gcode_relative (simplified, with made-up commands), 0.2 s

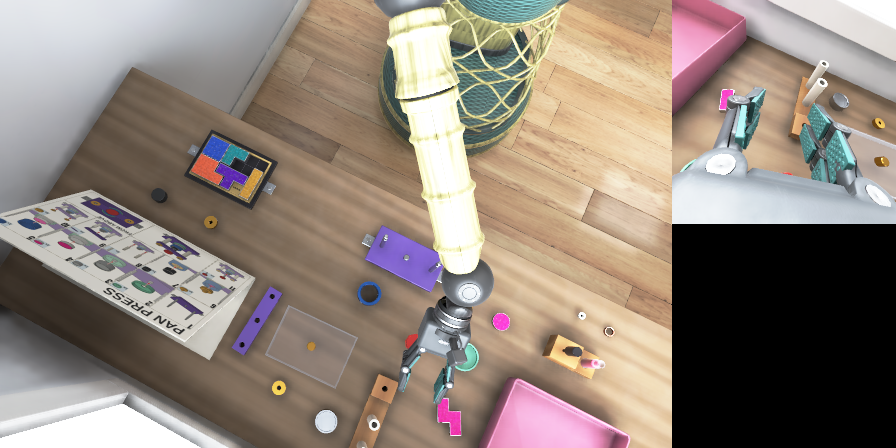R 1077 13 901, 80 -4 -60, -5 -100 1, 57. Camera 1055 -162 1933, -21 -6 -98, -28 96 0

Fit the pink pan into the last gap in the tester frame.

G91 G1 X23.8 Y39.3 Z-5.1 A0.3 B0.0 C7.9 S56.9
